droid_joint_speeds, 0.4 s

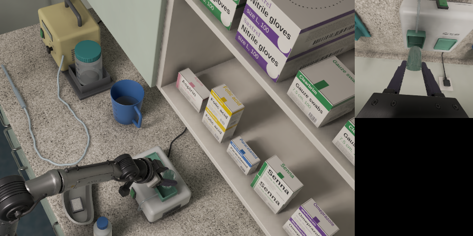R joints 1 -3 14 104 0 25 0, 481 -11 202, 65 -2 -76, 2 100 0, 40. Camera 49 -465 1365, 40 44 -81, 84 -53 13

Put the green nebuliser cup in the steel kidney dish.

[-0.12, -0.14, 0.01, 0.13, -0.08, 0.03, 0.11, 0.62]
